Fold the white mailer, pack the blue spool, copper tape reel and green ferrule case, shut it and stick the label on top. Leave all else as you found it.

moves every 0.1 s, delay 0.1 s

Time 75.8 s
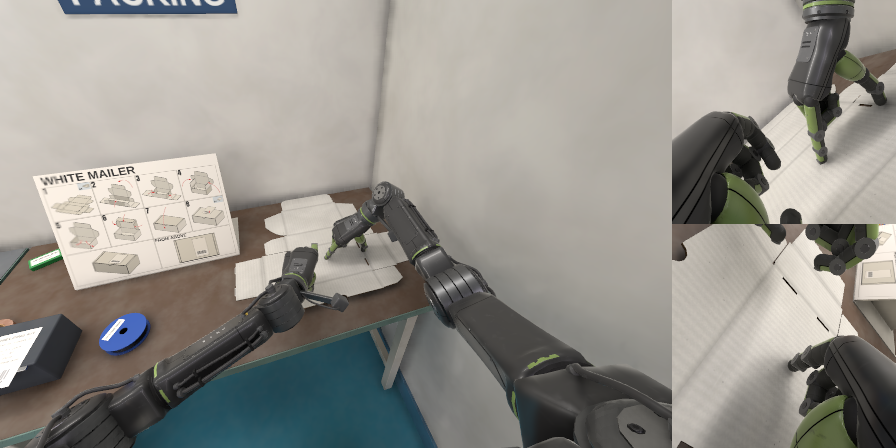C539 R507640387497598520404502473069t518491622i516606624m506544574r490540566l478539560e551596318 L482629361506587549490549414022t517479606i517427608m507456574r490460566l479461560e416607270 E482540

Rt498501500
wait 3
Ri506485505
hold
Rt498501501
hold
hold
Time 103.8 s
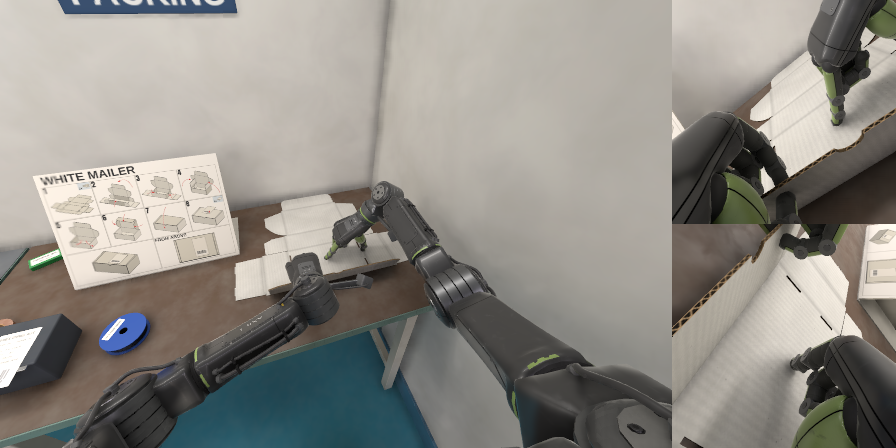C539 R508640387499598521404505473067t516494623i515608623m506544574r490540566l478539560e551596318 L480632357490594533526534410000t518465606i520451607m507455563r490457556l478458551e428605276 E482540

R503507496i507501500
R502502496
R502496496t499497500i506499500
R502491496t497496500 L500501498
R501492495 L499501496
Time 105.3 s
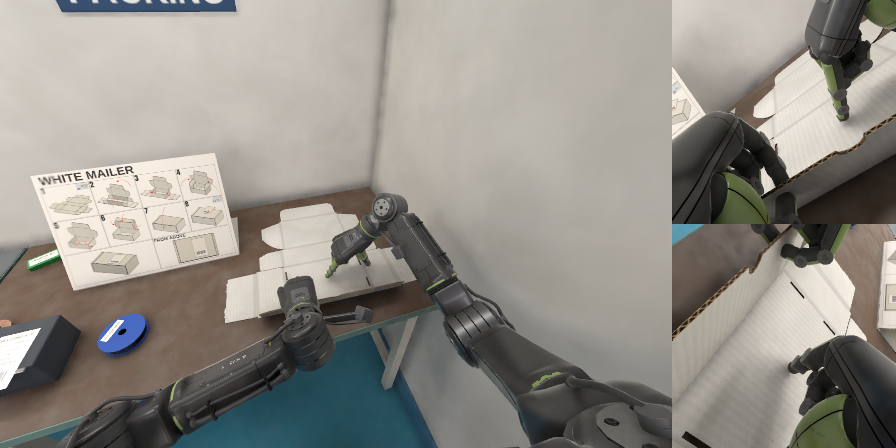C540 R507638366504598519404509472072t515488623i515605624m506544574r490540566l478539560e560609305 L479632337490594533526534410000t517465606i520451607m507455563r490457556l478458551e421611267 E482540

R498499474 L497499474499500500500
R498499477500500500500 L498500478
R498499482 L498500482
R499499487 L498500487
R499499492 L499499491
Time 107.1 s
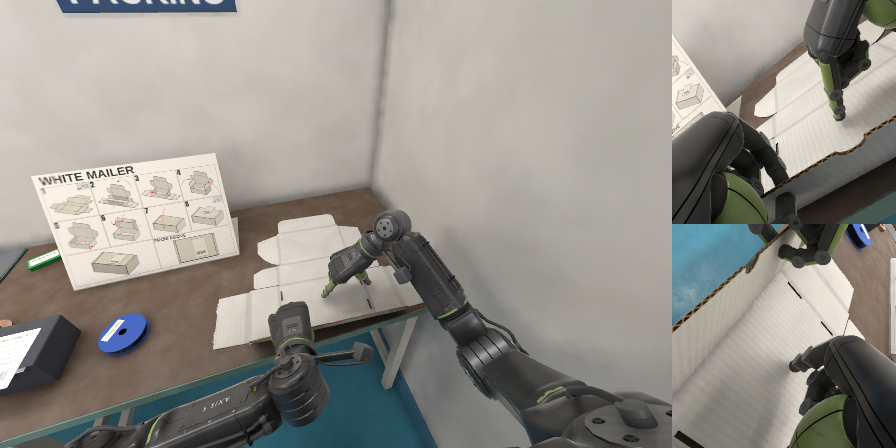C539 R506638352504598519404509475072t515488623i515606624m506544574r490540566l478539560e565616295 L478633322491594533525534409000t517465606i520451607m507455563r490457556l478458551e418615260 E482540

R501508498501503500500
R500509499
R499511499i501498501
R499513500
R499514500
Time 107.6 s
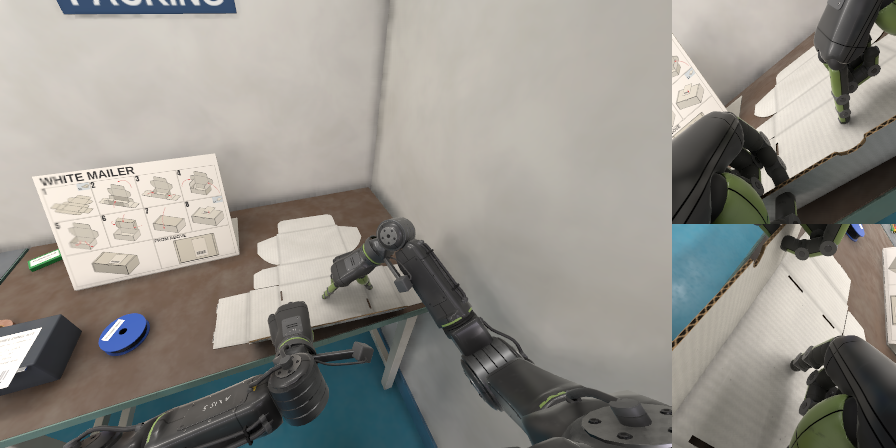C539 R506640352502598520402506479073t515488623i514607623m506544574r490540566l478539560e566618294 L477633323491594533525534409000t517465606i520451607m507455563r490457556l478458551e417615261 E482540

R499515499i502497501
hold
Ri502496502
Ri503494502
Ri503494503
R498515499i503493503
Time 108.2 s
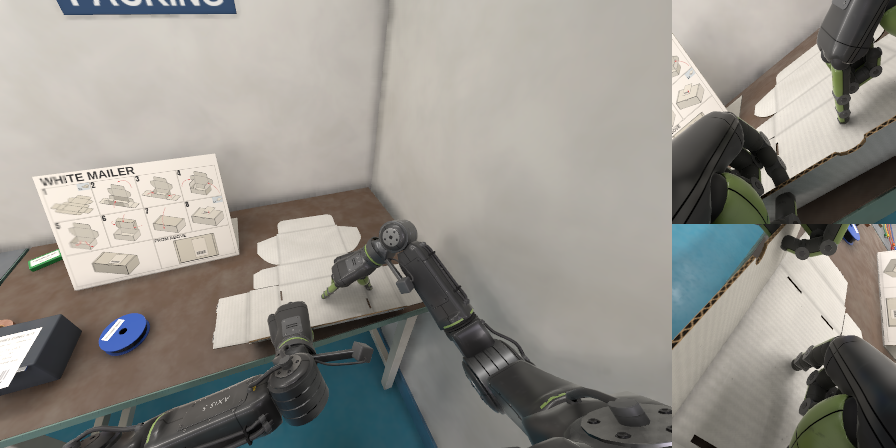C539 R506641352499598520402503479074t515487623i514608622m506544574r490540566l478539560e566618293 L477633323491594533525534409000t517465606i520451607m507455563r490457556l478458551e417615261 E482540

R498516499
R499517499i504493503
R499518499t501502501i504493503 Lt501492496i502509494
Lt500500499i500501500
Ri504492503 Lt500502500i500498501
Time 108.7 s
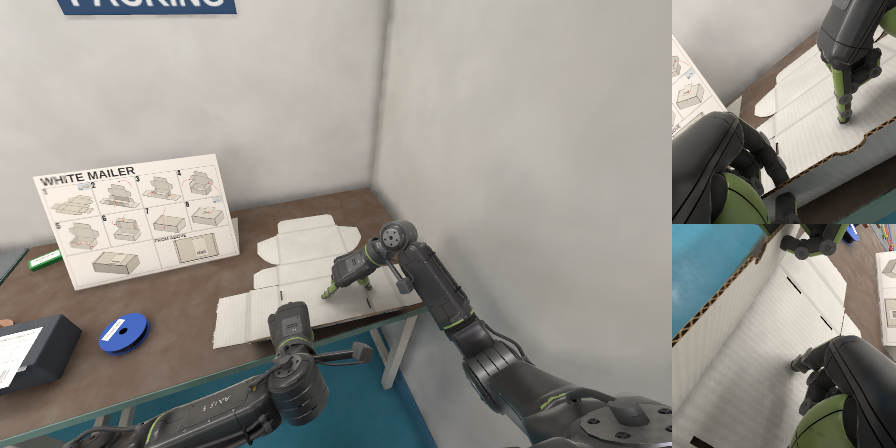C539 R506641352498598520402502479074t515486623i514607623m506544574r490540566l478539560e566618293 L477633323491594533525534409000t517465606i520451607m507455563r490457556l478458551e417615261 E482540

Lt500504501i500496501
Rt501503501i505492503 Lt500510500i499485500m500501503r500501502l500501501
R499519500i505491503 Lt498519502i497475499m500501506r500503503l500500503
Lt496519506i496474502r500502506l500501504
Lt498511502m500500506r500501504
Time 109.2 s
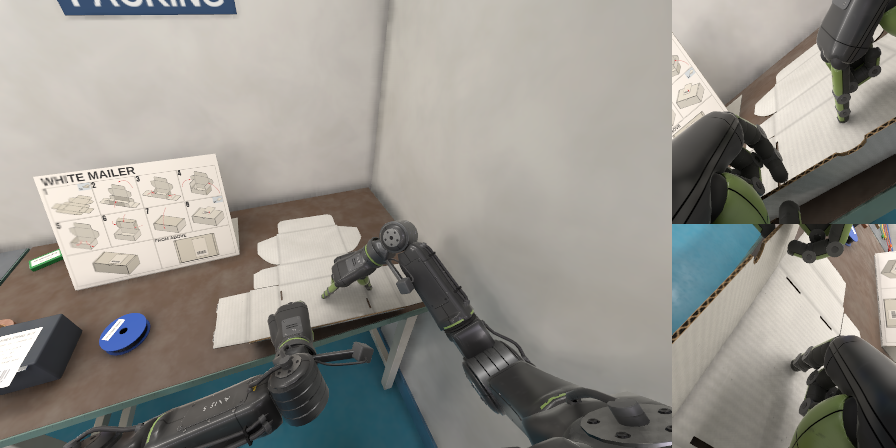C539 R506641353498598520402502479074t515487623i514608623m506544574r490540566l478539560e566618294 L477633323491594533525534409015t517476607i518436608m507456566r490458557l478459552e417615262 E482540

R499519499499501492500t501504501i505490504 Li498493502m500500506l501502505
Ri505489504 Lr500500502l501502503
Lr500500502l501501503
Ri505488504 Lr500500502
Lr500500502l500500502
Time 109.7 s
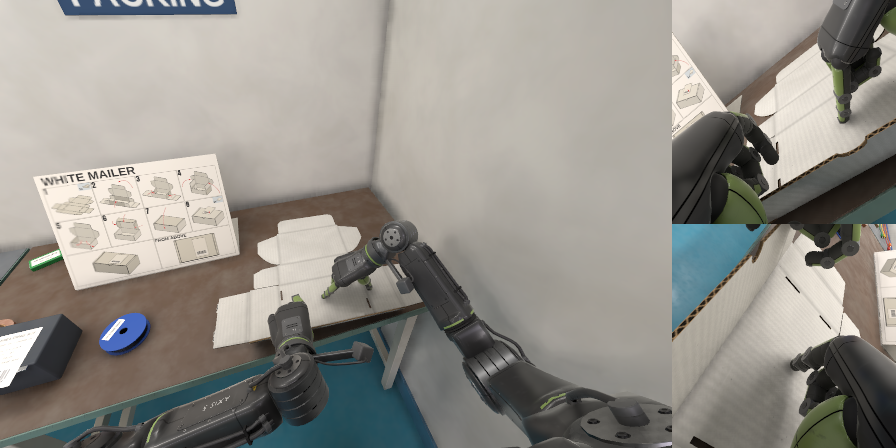C539 R506641353498598520402502479074t515487622i515608623m506544574r490540566l478539560e566618294 L477633323491594533525534409034t515487610i515420610m507456574r490460563l479461558e417615262 E482540

Rt501505502 Lr500500502l500500501
Ri505487504 L491499499500501500500r500500502e490497499
L477497495500502500500e475494492
Rt502505501 L469496493501506500500e463491484
Ri505486504 L472496493502512499500e456487479
R499519499 L478496495503517499500
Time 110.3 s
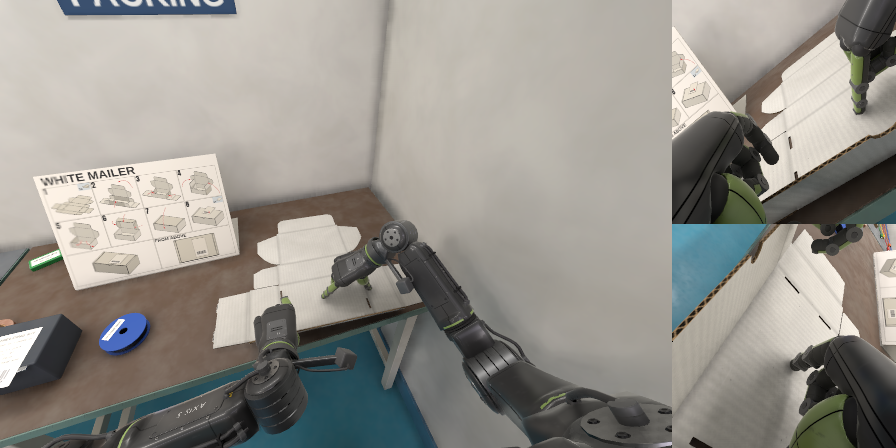C539 R506641353498598520402502479073t515487623i515607623m506544574r490540566l478539560e566618294 L470631321492594534521535409034t515487609i515420610m507456574r490460566l479461560e408612258 E482540

Rt501505501i505486504 L484497496503518500500
Ri505485504 L487497496503518500500
L488497497503518499500
L488498497502518499500
L488498497502518499500
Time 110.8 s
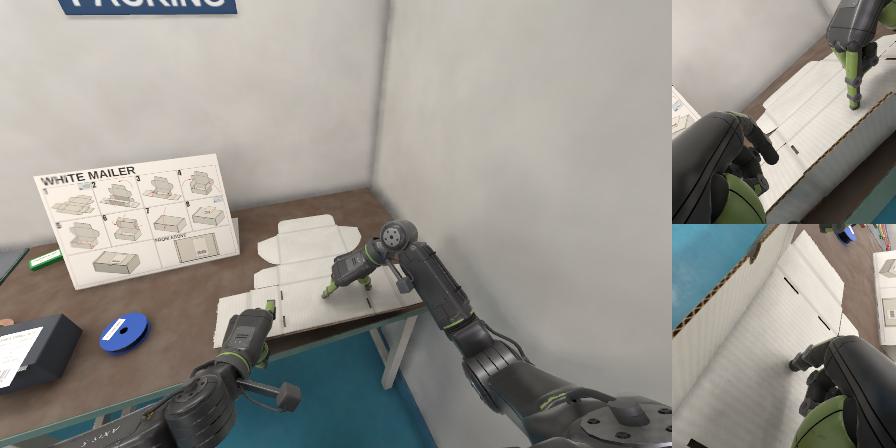C539 R506641353498598520402502479071t515489623i515606623m506544574r490540566l478539560e566618294 L461629318506592540488540409034t515487609i515420610m507456574r490460566l479461560e384599244 E482540

Rt501503500 L491498499502514499500
L495499501501507500500
L499500502
hold
hold
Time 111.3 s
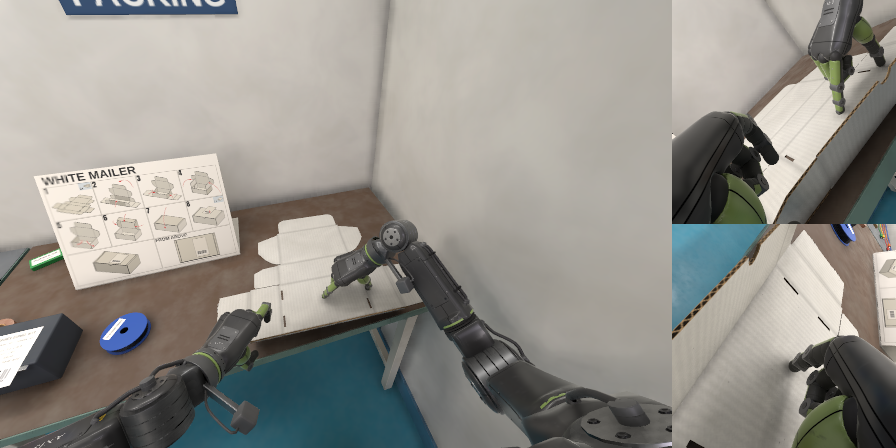C539 R506640353498598520402502479070t515490622i515606623m506544574r490540566l478539560e566618294 L459628317512591540473542413034t515487609i515420610m507456574r490460566l479461560e379594240 E482540

hold
hold
hold
L499501503
hold
hold
hold
Ri504486504
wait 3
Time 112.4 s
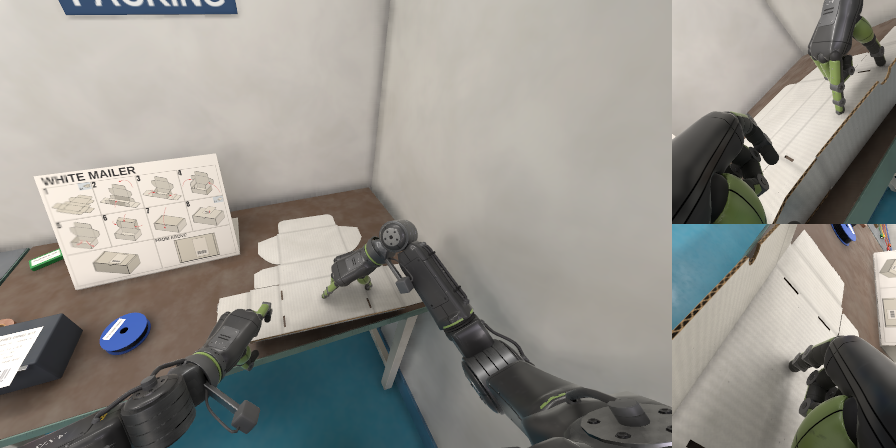C539 R506640353498598520402502479070t515490622i515606624m506544574r490540566l478539560e566618294 L459628317512591540474542413034t515487609i515420610m507456574r490460566l479461560e379594240 E482540

Rt502502501
hold
hold
Ri504486504
Rt502503501
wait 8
Rt501502500
hold
hold
hold
hold
hold
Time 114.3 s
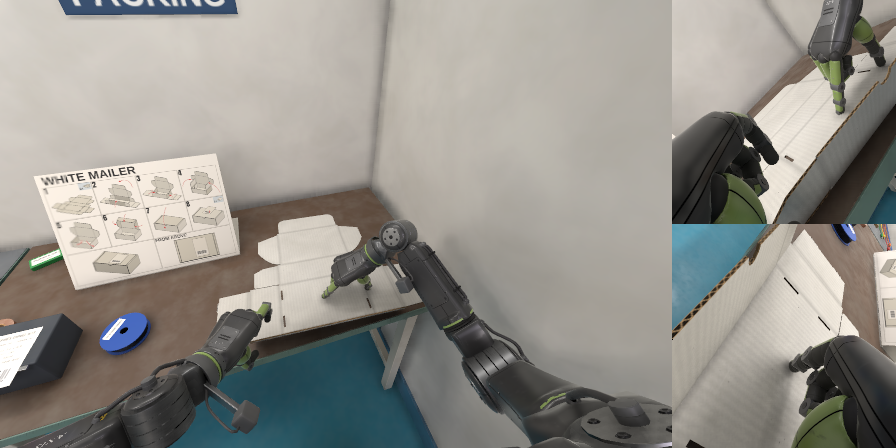C539 R506641353498598520402502479070t515490622i515606624m506544574r490540566l478539560e566618294 L459628317512591540474542413034t515487609i515420610m507456574r490460566l479461560e379594240 E482540

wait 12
Rt502502500
hold
hold
Ri503486504
hold
hold
hold
hold
hold
hold
hold
hold
hold
Ri504486504 L497500512500501500500e499494506
L495500523500503500500e498490511
L496498528500508500500e497486513
L498496527500512500500e495481515
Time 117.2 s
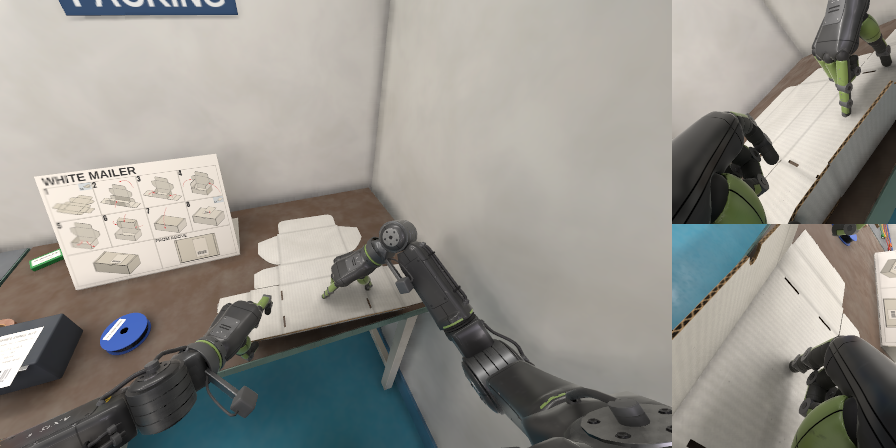C539 R506641353498598520402502479070t515490622i515606624m506544574r490540566l478539560e566618294 L458628323514591540471542414034t515487609i515420610m507456574r490460566l479461560e378592243 E482540

L502494525500516500500e495475519
L508494523500519500500t500499500e497470524
L514493520500520499500
L520494515500520499500
L523496509500519500500
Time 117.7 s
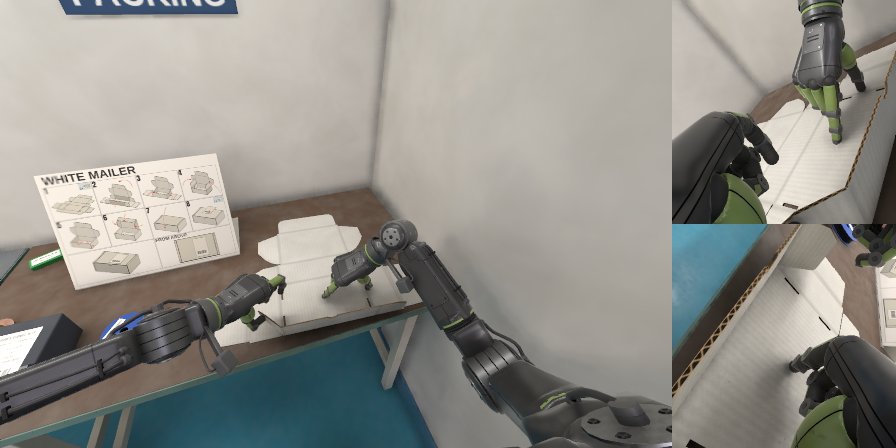C539 R506640353498598520402502479070t515490622i515606624m506544574r490540566l478539560e566618294 L463624334526591534445542428034t515487610i515420610m507456574r490460566l479461560e378578255 E482540

L524499505500518500500
L524502500500518499500
L524503496499517499500
L522504493499516500500t501500499
L520506490500516500500
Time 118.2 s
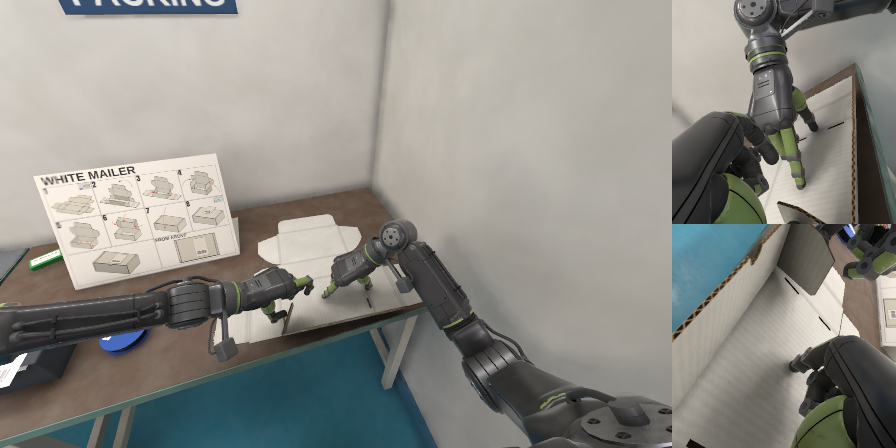C539 R506640353498598520402502479070t516490622i515606624m506544574r490540566l478539560e566618294 L476624334536590523424543451034t515487610i515420610m507456574r490460566l479461560e386558272 E482540

Ri504486504 L518509488500516500500
L515509488499515500500
L509506492499509500500
L500501499t502495498i501505497
L484491507499501501500t501494498
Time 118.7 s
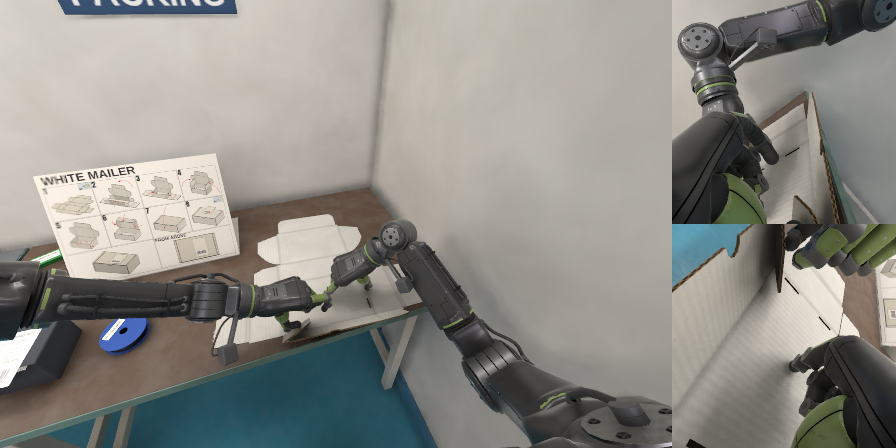C539 R506640353498598520402502479070t516490622i515606624m506544574r490540566l478539560e566618294 L484627328540591514415542470033t515486608i515420610m507456574r490460566l479461560e397548282 E482540

L470481514499501503500
L461482521499501506500t500496499i500504499e502468495
L458490527500502507500t500497499i501504499e501484497
L459504532501504508500t501491498i502510497m500500497r500500497l500500498e503500502
L462514535501505509500t500499500i500501500m500500501r500500501l501500500e506515508
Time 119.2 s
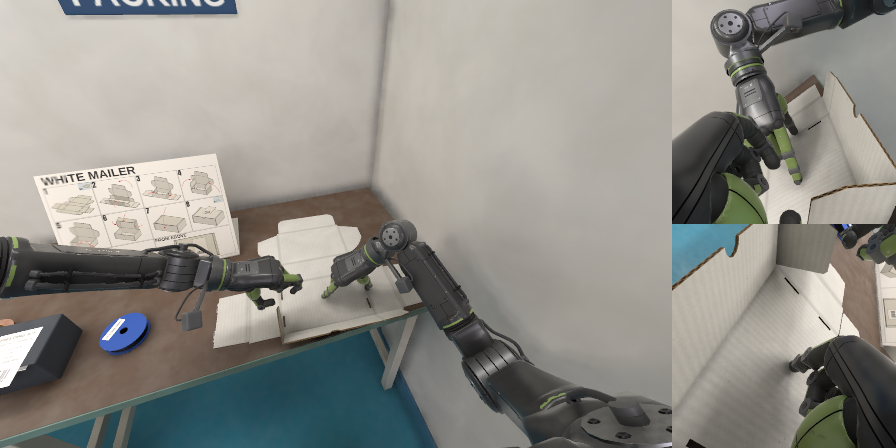C539 R506641353498598520402502479070t516490622i515606624m506544574r490540566l478539560e566618294 L466620338532594514411535472022t516479606i517428607m507456574r490460566l479461560e398537280 E482540

L464521536502504509500t500497500i500504500m500500499r500500499l500500499e507524510
L465522537502503509500t500504501i499496502m500500502r500500502l500500501e507532510
L470525538502503508500e512541512
Re498502499 L475529538501502506500e521547514
L482528533501501504500e527549513
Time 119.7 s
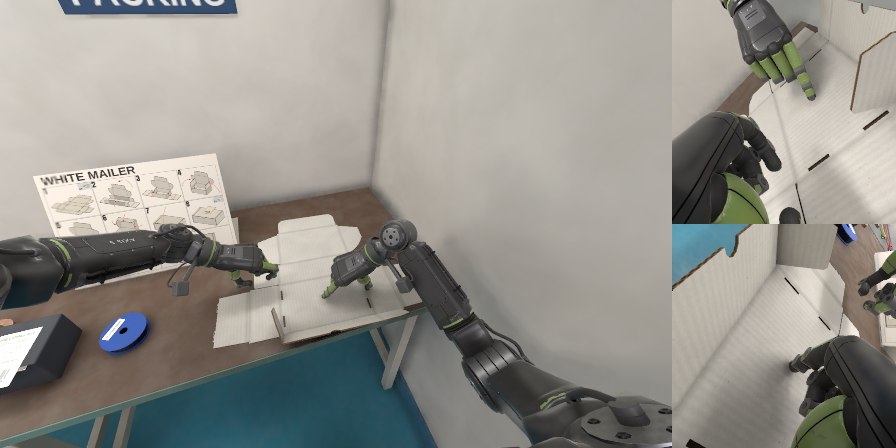C539 R506640353498598520402502479070t516490622i515606624m506544574r490540566l478539560e566618294 L448632357518597514404521480021t517478606i517428608m507456574r490460566l478461559e402551285 E482540

L488523526500499503500i500499500e530543511
L493514514e519525505
L497505506
hold
hold
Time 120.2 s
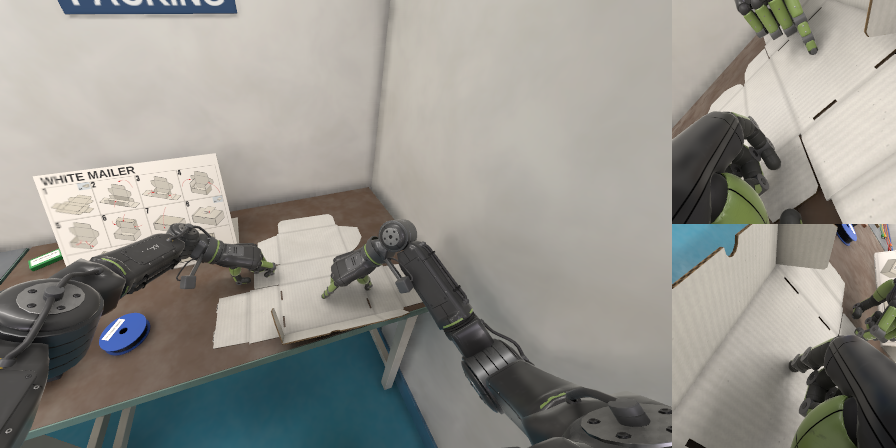C539 R506640353498598520402502479070t516490622i516606624m506544574r490540566l478539560e566618294 L443640365515598514404518479022t517479606i517427608m507456574r490460566l478461560e414569289 E482540

hold
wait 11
Ri503486503
hold
hold
Ri503485504
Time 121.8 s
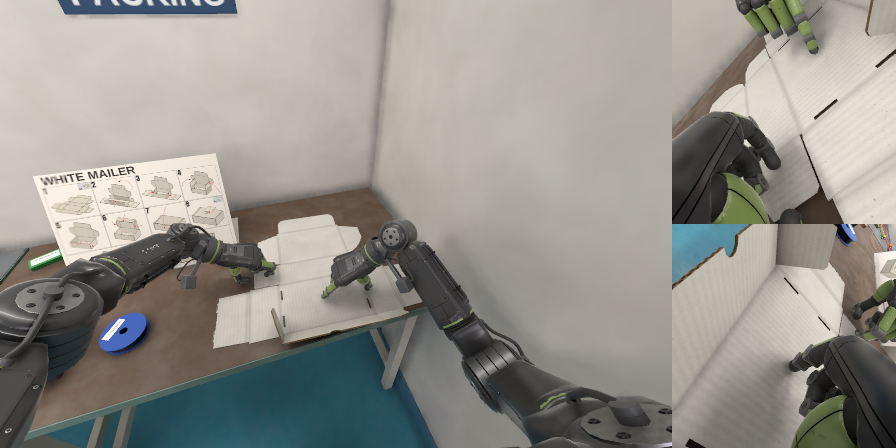C539 R506640353498598519402502479070t516490622i516606623m506544574r490540566l478539560e566618294 L443640365515598514404518479022t517479606i517427608m507456574r490460566l478461560e414569289 E482540

hold
hold
hold
hold
hold
Ri502485504
hold
hold
hold
hold
hold
hold
Ri503485504
hold
hold
hold
hold
Rt502502500
hold
Ri504485504
hold
Rt502502501
hold
hold
hold
hold
hold
hold
hold
hold
hold
hold
hold
hold
hold
hold
Rt502502500
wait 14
Rt503502501
hold
hold
hold
hold
hold
hold
hold
hold
hold
hold
hold
hold
L501503503
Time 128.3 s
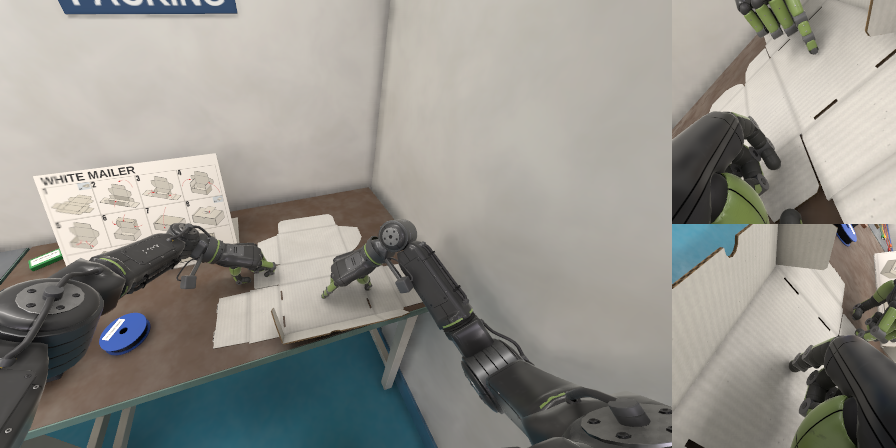C539 R506640353498598520402502479070t516490623i515606624m506544574r490540566l478539560e566618294 L443640365515598514404518479022t517479606i517427608m507456574r490460566l478461560e414569289 E482540

L501507505
L502508505
L501508504500501501500
L501507503
L501506502500500500500
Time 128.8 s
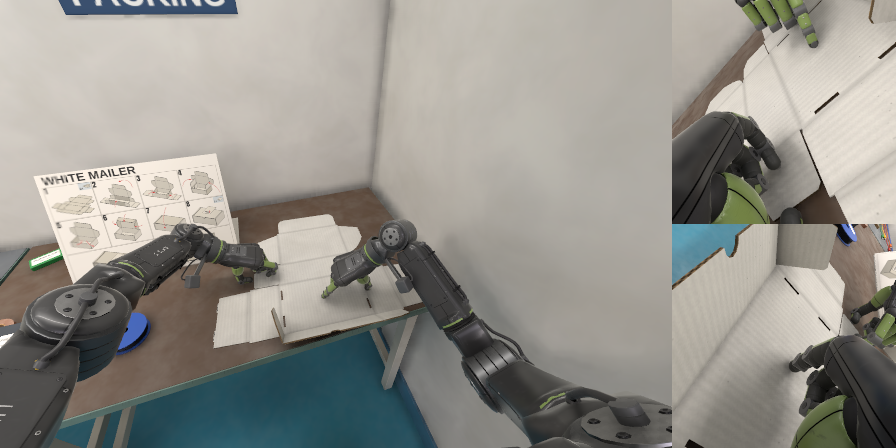C539 R506640353498598520402502479070t516490623i515606623m506544574r490540566l478539560e566618294 L444642367514598514403517480022t518479605i517427608m507456574r490460566l478461560e420573291 E482540

Rt503502500
L500506500t498500502
hold
Lt497501502
Lt497501502
hold
Lt497501503
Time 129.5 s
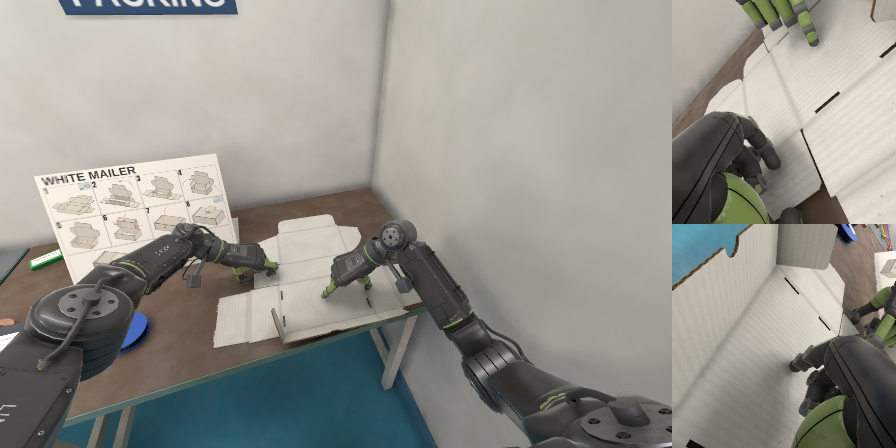C539 R506641353498598520402502479070t516490622i515606623m506544574r490540566l478539560e566618294 L444642367514598514404516479022t517478606i517427608m507456574r490460566l478461560e420574291 E482540

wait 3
Ri505485504 L504503501
L507501502
L507501502t498501502
L506502502
Lt499498500
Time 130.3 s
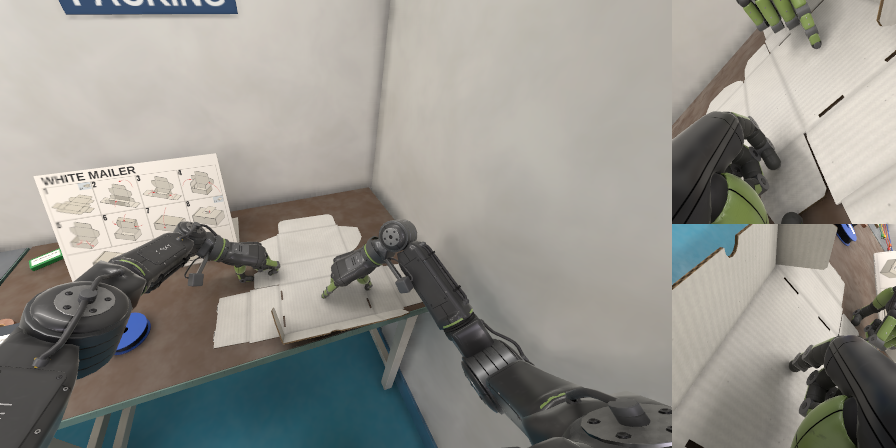C539 R506640353498598520402502479070t516490622i515606624m506544574r490540566l478539560e566618294 L445641368513598514404516479025t516482608i517427608m507456574r490460566l478461560e420572291 E482540

L504503501t499497499
Lt499496499
Lt499495499
Lt499494498
hold
Lt500493498
Lt500493498
Lt500492498
Lt500492498
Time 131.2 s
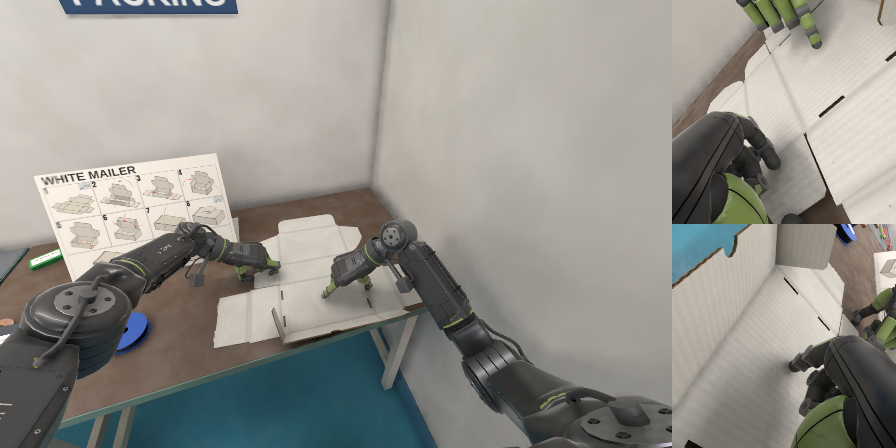C539 R506640353498598520402502479070t517490622i515606624m506544574r490540566l478539560e566618294 L446642367514598514404516479025t516482607i517427608m507456574r490460566l478461560e420572291 E482540

Ri504486504 Lt501491498
hold
Lt501491497
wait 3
Rt501502501 Lt501492498
hold
Rt501502500
L508500501
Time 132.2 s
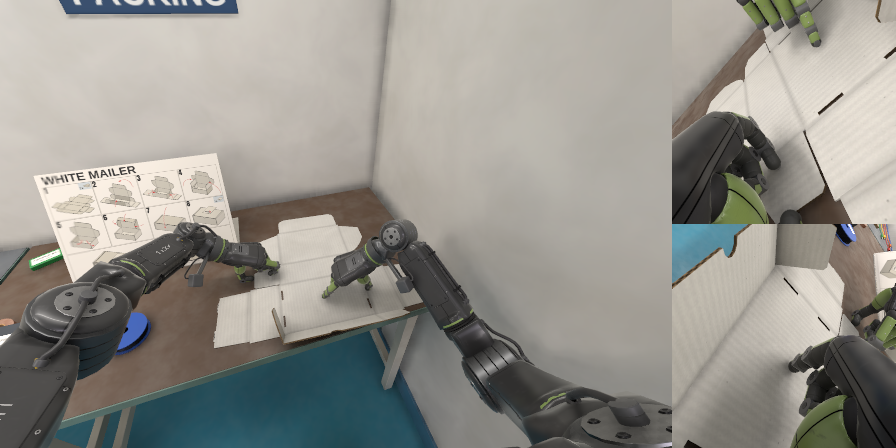C539 R506640353498598519402502479070t517489623i515605624m506544574r490540566l478539560e567618294 L445642367514598515404517479023t517480606i517427608m507456574r490460566l478461560e420573291 E482540

L509500501t501492499
L510500501
L510499501
L509498501500500499500
Ri503486504 L509496502500498497500
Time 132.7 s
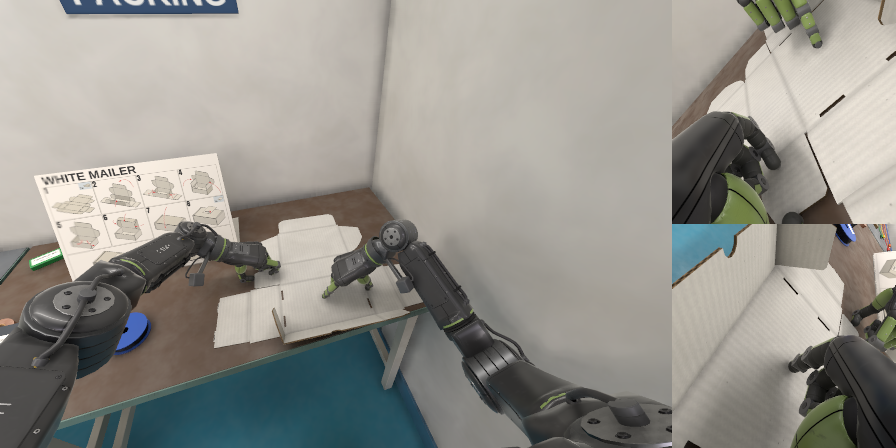C539 R506640353498598519402502479070t517490622i515605624m506544574r490540566l478539560e567618294 L446641368513598515404516479025t517481608i517427608m507456574r490460566l478461560e420572291 E482540

L510493502501496496500
L511491502501495495500
L512488503501496493500
L513486503502496491500
Ri504487503 L516486503503496489500
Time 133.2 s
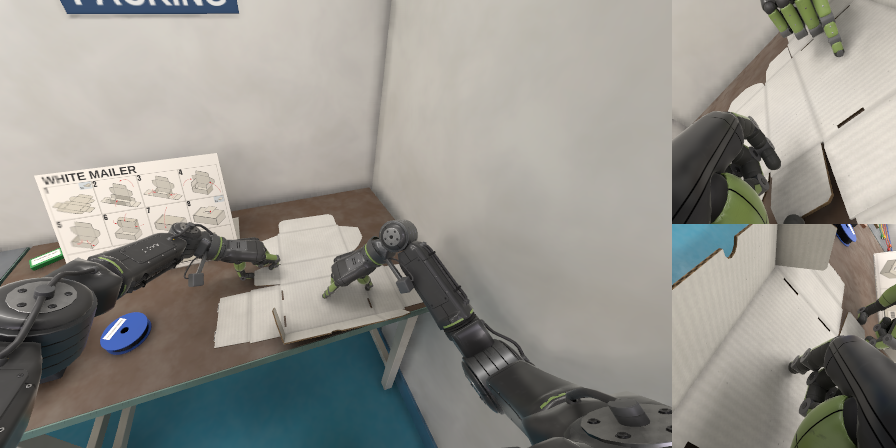C539 R506640353498598519402502479069t516490622i515604624m506544574r490540566l478539560e567618294 L447637369520596518407524472027t517483608i517427608m507456574r490460566l478461560e414568289 E482540

Ri504488503 L518487503504496488500t501489497
L521489504504497488500
L523491505504497488500t502490498
Ri505488503 L524496505504497488500t503491499
L523502504503499490500t503495501
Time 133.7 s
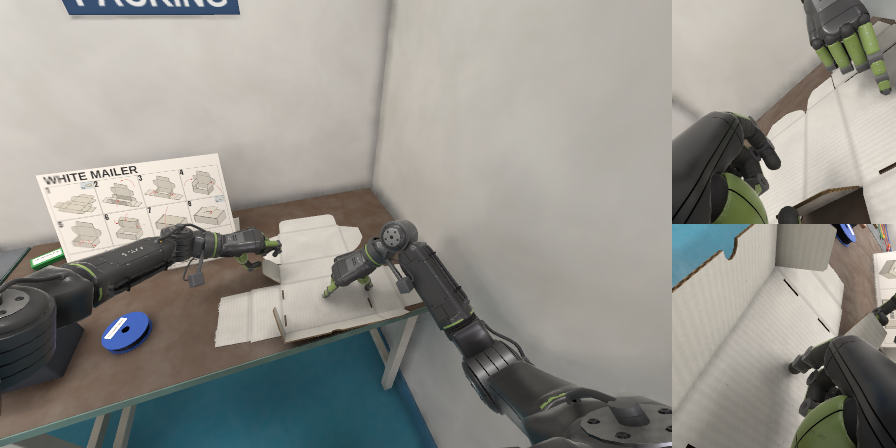C539 R506640353498598520402502479068t516491622i515604624m506544574r490540566l478539560e567618294 L454627371538588529418547468015t517472603i517427608m507456574r490460566l478461560e405568286 E482540

L522505505502500494500t502501502
L523504508t501505503
L523502509501500499500t499505502
L523504508t499505502
L522506507t498505502
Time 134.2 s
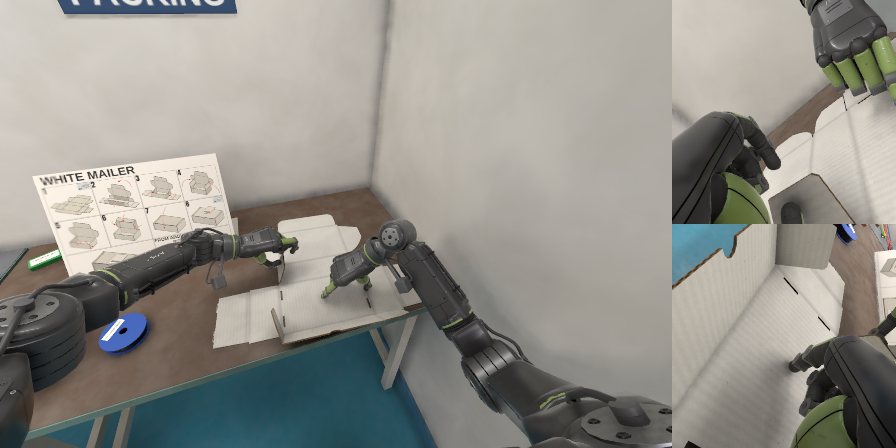C539 R506640352498598520402502479068t517492622i515605624m506544574r490540566l478539560e566618294 L464628373543585530420551469019t519476607i517427608m507456574r490460566l478461560e410572287 E482540

L521506507500498500500
L520505507t498502500
L519505507500498499500t499501499
Rt500500501 L515508506
L511510504500501500500t500500499
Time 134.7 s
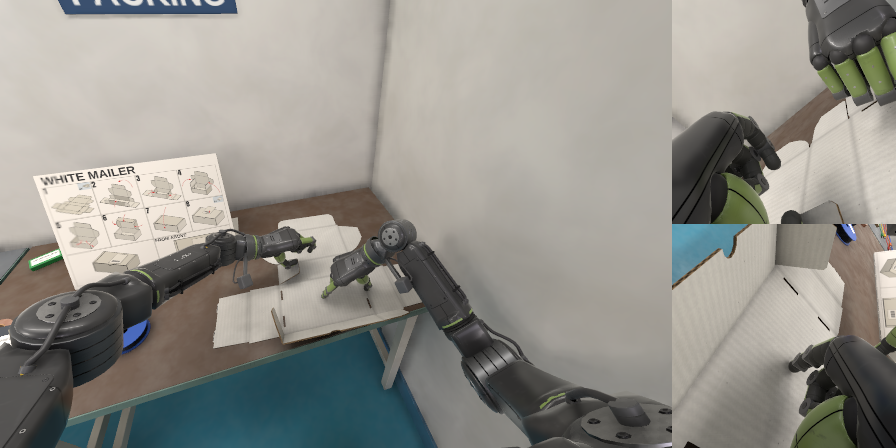C539 R506640352498598520402502479068t517492622i515605624m506544574r490540566l478539560e566618294 L475631376543585531421552467023t516480607i517427608m507456574r490460566l478461560e418575290 E482540

L507508503
hold
L495501500t500499499
L486497498500498500500
L479494497500499500500t500498499i500502499
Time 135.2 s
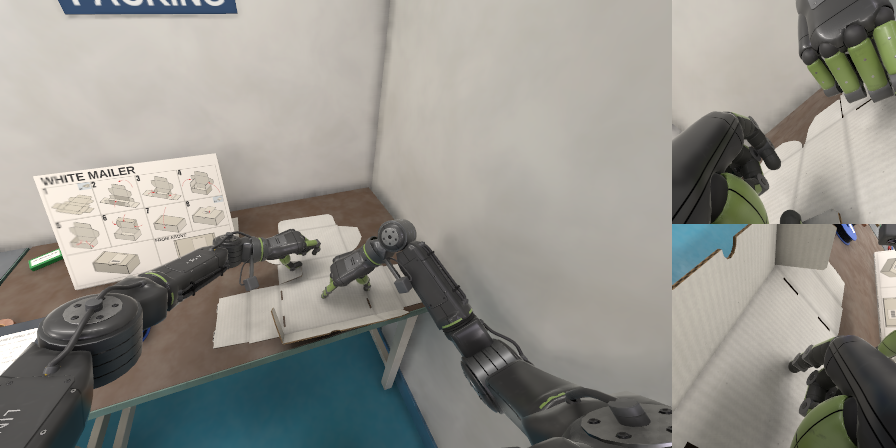C539 R505640352498598520402503480067t517492623i515605624m506544574r490540566l478539560e566618294 L476633376543585531421552468023t516479606i517427608m507456574r490460566l478461560e423577290 E482540

L476493496500502500500t501492498i501509497m500500498r500500498l501500498
Rt499500500 L475493497499503501500t501487497i502513495m500500497r500500497l501500497
L475495498499502504500t502481494i503517492m500500497r500500497
L475498499499501507500t502483495i503514494m500500497r500500497l501500497
L475501498498502510500t502487496i502510497m500500497r500500497
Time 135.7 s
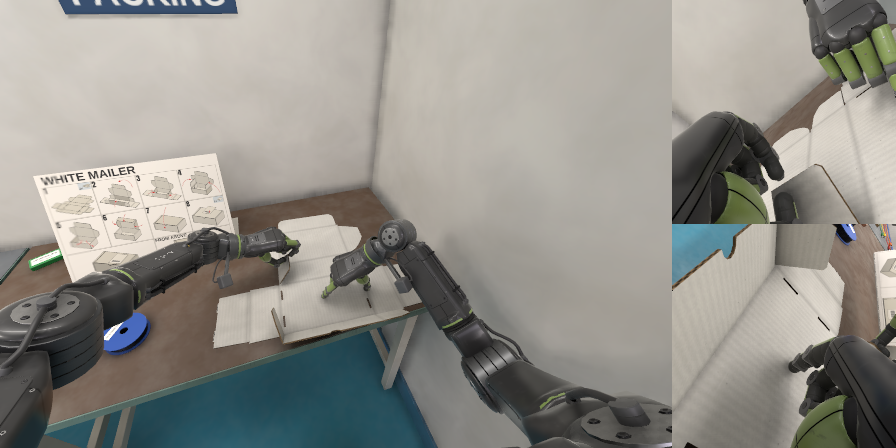C539 R506640352498598520402502480067t517492623i515605624m506544574r490540566l478539560e566618294 L463630374540587530418548469000t518463602i519443601m507456571r490460563l479461557e414573288 E482540

L479504498495502513500t501496500i501506501m500500497r500500497l501500498
Ri504486504 L488508500492502515500t500500502i500505502m500500497r500500497l500500498
L496511502490501514500t499503502i499503502m500500497l500499498
L498512502490501512500t499505503i498499504r500499499
L498512502492500509500t499507503i498495506m499500500r499498500l500499500
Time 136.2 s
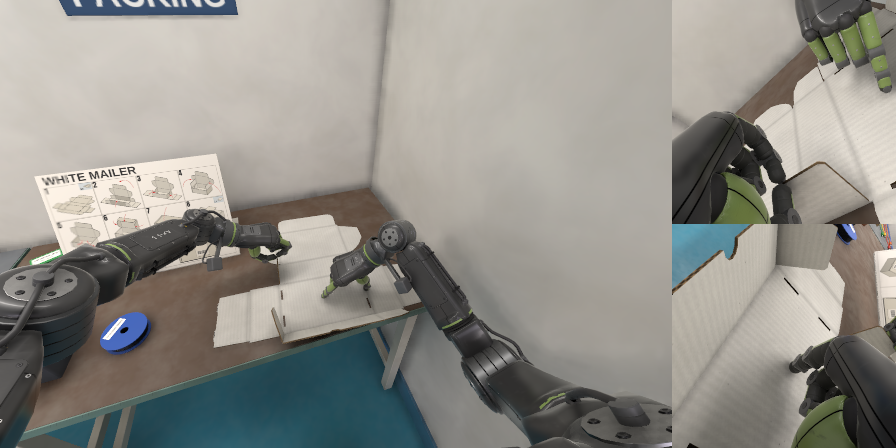C539 R506640353499598520402503480067t516492623i514605624m506544574r490540566l478539560e566618294 L456628374520596518409526467000t518461603i520445600m507456567r490460559l479460553e415564292 E482540

L499510502496500505500t500505502i498492507m500500502r499499502l500500502
Rt501500500 Lt500498500i500501501m500500503
R503520499 Lt500497502i500503502m500500507r500501506l500501506
hold
Lt500497501i500503501
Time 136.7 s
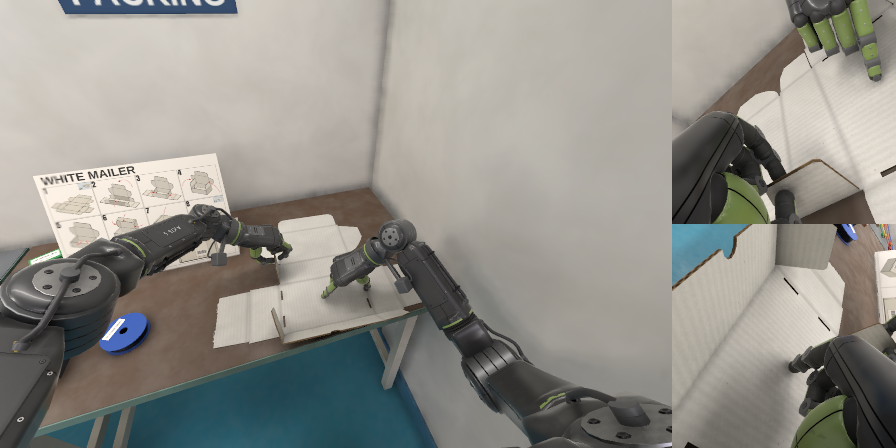C539 R506640352499598520402503479067t517492623i515605624m506544574r490540566l478539560e566618294 L456631373514598514408518466000t518464606i518442607m506457571r490460563l479461557e420564292 E482540

Li501505500m500500502
Ri505486504 Lt500498500i501505500
Lt500501500i501505500
Lt501495496i501506495m500500499r500500499l500500499
L500501501t502487491i503512490m500500497r500500497l501500497
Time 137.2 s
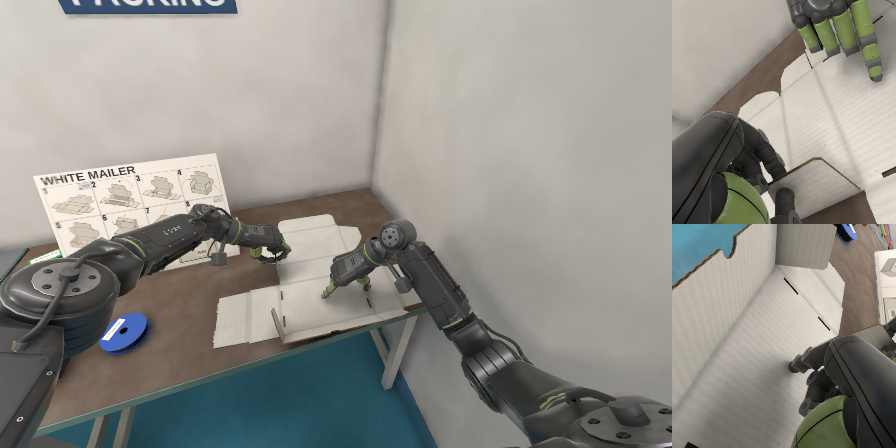C539 R506640352499598520402503480067t517492623i515605624m506544574r490540566l478539560e566618294 L456630373514598514408518466000t518463607i519447609m506457573r490460566l478461560e420564292 E482540

R504519499 Lt502484489i503513489
R505516498499500492500 L500501500t501487492i502510493m500500497r500500497
R506515498 L500502500499500499500t502486491i503512491m500500497r500500497l501500498
Lt502484490i503514490m500500497l501500498
Lt502482488i503515488m500500497r500500497l500500498
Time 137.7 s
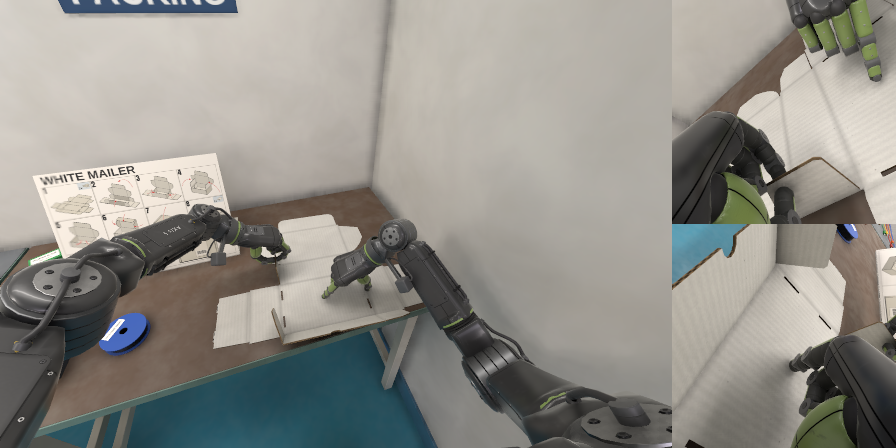C539 R506640352500598519402503480067t517492623i515606623m506544574r490540566l478539560e567618293 L456631373515598513408519466000t518462605i519447607m507456568r490460561l479461555e421564292 E482540

Lm500500497l500500498
Lm500500497r500499497l500500498
Lm500500497l500499498
hold
hold
Lm500499499r500499499l500499499
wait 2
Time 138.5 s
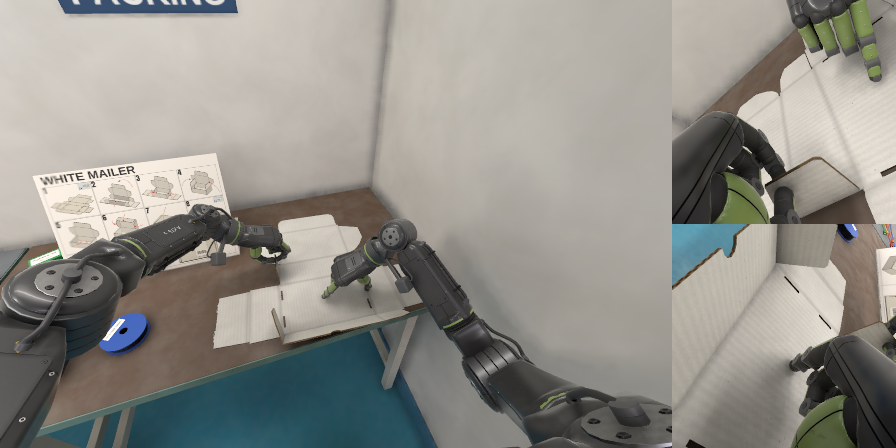C539 R506640352500598519402503480067t517493623i515607623m506544574r490540566l478539560e567618293 L456631373515598513408519466000t518461605i519447607m507456563r490458557l478459552e421564292 E482540

L502497493501502502500r499499499l500499499
L503493487503504503500e476482492
L505492482504503504500e471482491
L506493480504502505500
L507494478504501505500
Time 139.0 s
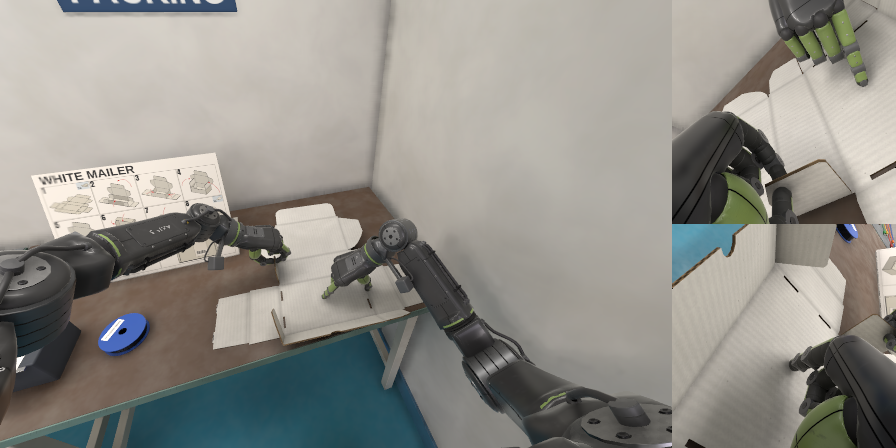C539 R507640352499598519402503480068t517492623i516607623m506544574r490540566l478539560e567618293 L457628368510598517406515470000t516461605i519447607m507455563r490458556l478458551e413558289 E482540

L507497478504500505500
Ri503485504 L507500478504499505500t505483489r500499500
L506503477504497505500
R504515498 L506506477504494505500
Ri503484504 L506510478504492505500
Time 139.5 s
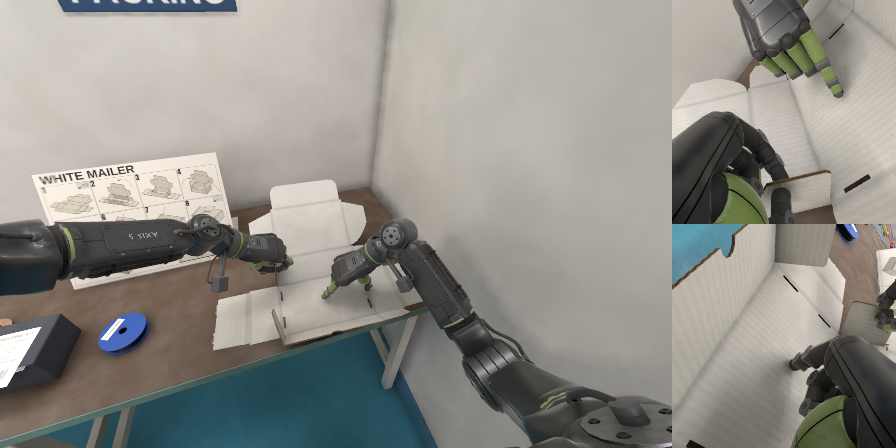C539 R507640352499598519402503480068t516493623i516607623m506544574r490540566l478539560e567618293 L459626359500597526406509467000t515461605i519447607m507455563r490457556l478458551e405545285 E482540

L505513480505492504500
L503516481507493503500
L502518482507494502500
Rt502500500 L501518485506495501500
L500513491504497500500
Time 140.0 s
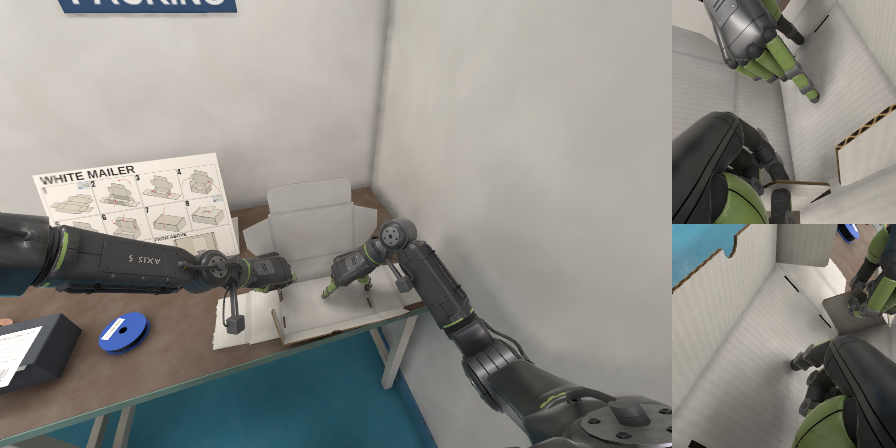C539 R506640352500598519402504480068t516492623i515608623m506544574r490540566l478539560e566618294 L461631350491592538410509457000t515461605i519447606m507455563r490457556l478458551e407535285 E482540

L498506498500499500500
L496498507495503500500
L495492515492506500500
Rt502500500 L493490521491507498500t506483488i503515490
L493491523491508497500
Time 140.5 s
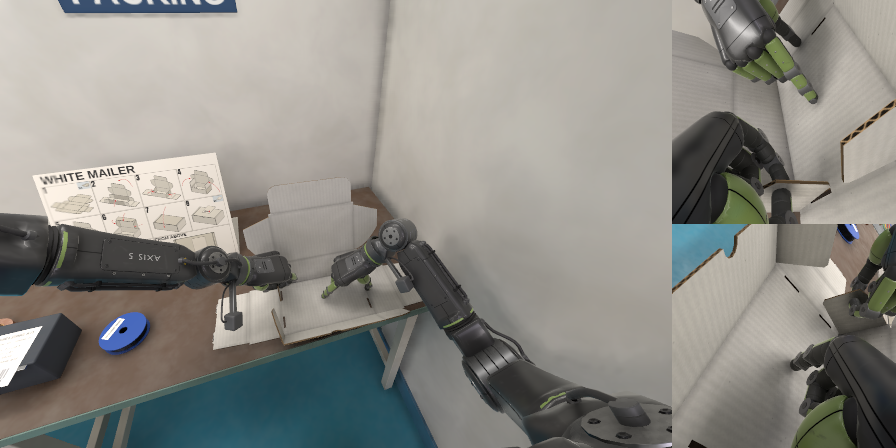C539 R506640352500598519402504480068t516492623i515608623m506544574r490540566l478539560e566618294 L461629352493594534408507461000t516461605i520447606m507455563r490457556l478458551e406536285 E482540

L492493524492508495500
Rt502501500 L493495522493508494500t504487492i502512493
L495497515496505496500t501495498i501504498
Rt502501500 L498498508t499501500i500499500
Lt499503500i500496499
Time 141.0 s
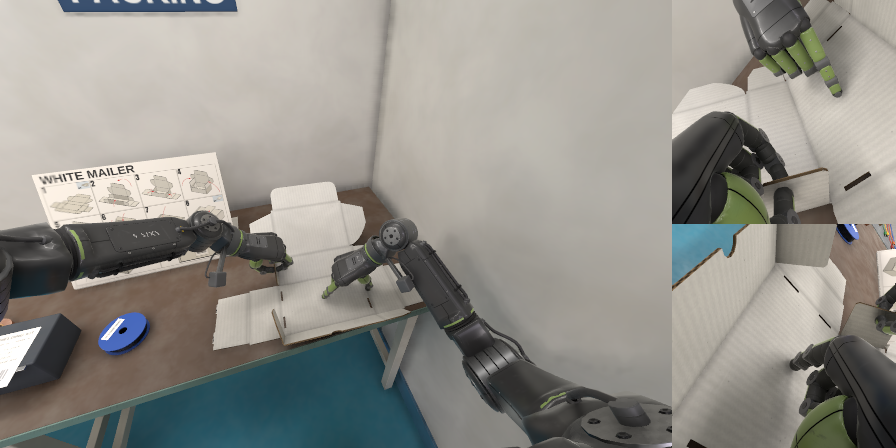C539 R507640352499598519402503479069t517492623i515608623m506544574r490540566l478539560e567618293 L458627361503597522405510471000t517461605i520447607m507455563r490457556l478458551e405548286 E482540

Lt499506501i499494500
Lt499515500i498484500m500501505r500502503l501502502
L499497499t500507502i498493501m500502507r500501503l500501503
L498483496t500510501i498488501m500502508r500502506l501502506
L494470492t501506500m500500506r500500504l500501503
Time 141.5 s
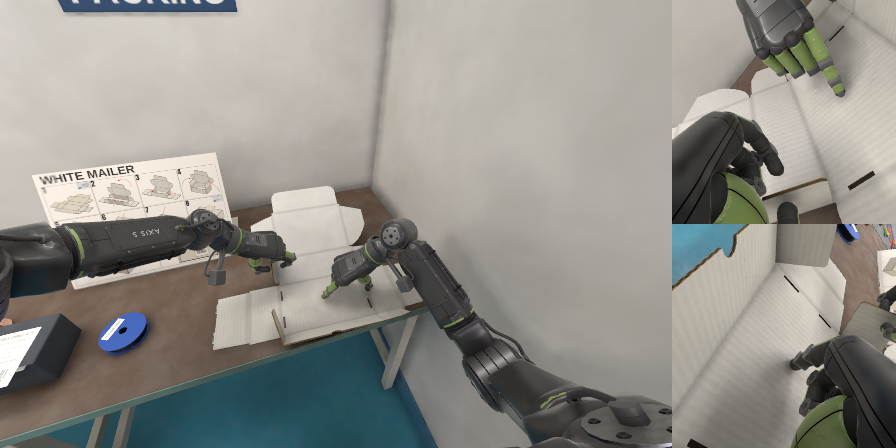C539 R507640352499598519402503479069t517492623i515608623m506544574r490540566l478539560e567618293 L458625361503597523405510471012t516473607i518434607m507457568r490458559l478459553e405548286 E482540

L482473484499502498500m500499504
L471487476497504496500m500499503r500500502l500500502
L464501473496505495500t500501500r500500502
R503515498500500493500 L463511472496505495500r500500502
L464518473496504496500r500500502l501500502
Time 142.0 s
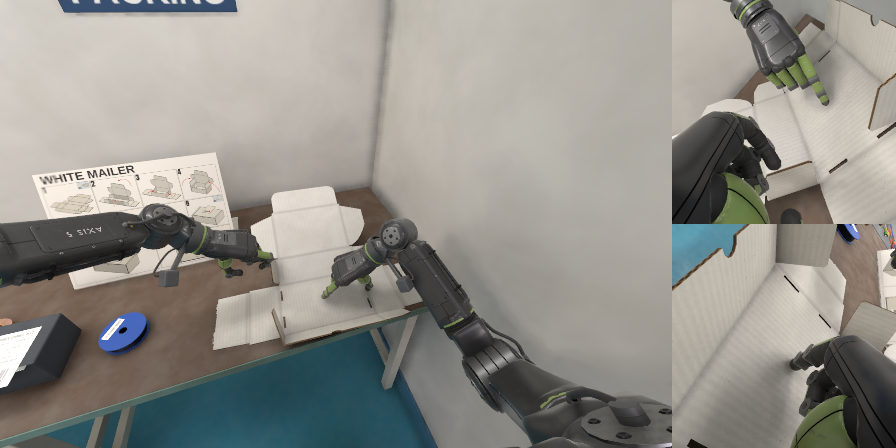C539 R507640352499598519402503479069t517492623i515608623m506544574r490540566l478539560e567618294 L443619348511598518404515477022t517479606i517428608m507456574r490459564l478460558e390545275 E482540

Rt501501501 L467523474496503497500
L474530476497502498500r500501501
L481535479499502499500r500501501
L487532484
R504515499 L491525488
